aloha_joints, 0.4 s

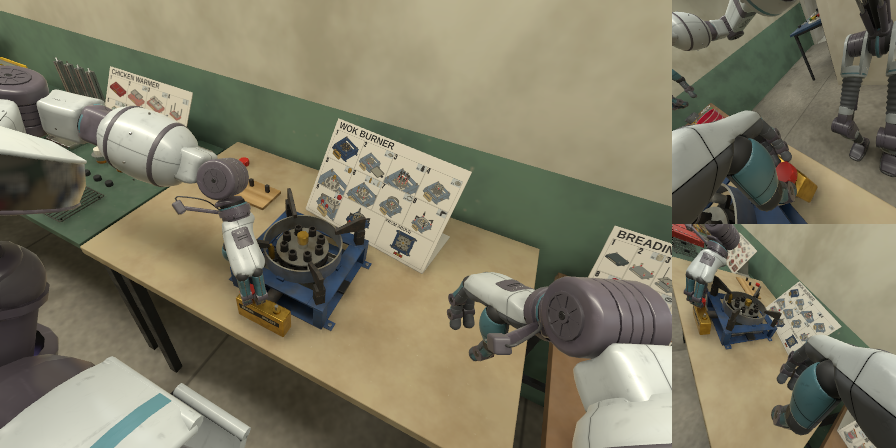R joints 137 101 -94 129 100 -65 -7, 503 -428 241, -1 -1 -100, 82 58 -1, 36, tips 21 30 153, 34 86 154, 9 87 154. L joints 125 46 -105 126 115 -52 -52, 473 21 99, 0 0 -100, 50 87 0, 33, tips 21 -29 153, 33 -82 155, 9 -84 155. Torso joints 391. Base. Camera 102 -351 768, 67 30 -68, 46 -88 6
[2.182, 0.800, -1.831, 2.196, 2.000, -0.914, -0.916, 0.28, 0.021, -0.029, 0.153, 0.033, -0.082, 0.155, 0.009, -0.084, 0.155, 2.399, 1.764, -1.646, 2.255, 1.737, -1.142, -0.119, 0.30, 0.021, 0.030, 0.153, 0.034, 0.086, 0.154, 0.009, 0.087, 0.154, 0.391, 0.000, 0.000, 0.000]

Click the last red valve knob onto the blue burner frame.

[2.219, 0.812, -1.829, 2.200, 2.035, -0.925, -0.916, 0.46, 0.021, -0.019, 0.153, 0.033, -0.095, 0.155, 0.009, -0.096, 0.154, 2.401, 1.764, -1.643, 2.256, 1.738, -1.144, -0.118, 0.30, 0.021, 0.030, 0.153, 0.034, 0.085, 0.154, 0.009, 0.087, 0.154, 0.390, 0.000, 0.000, 0.000]
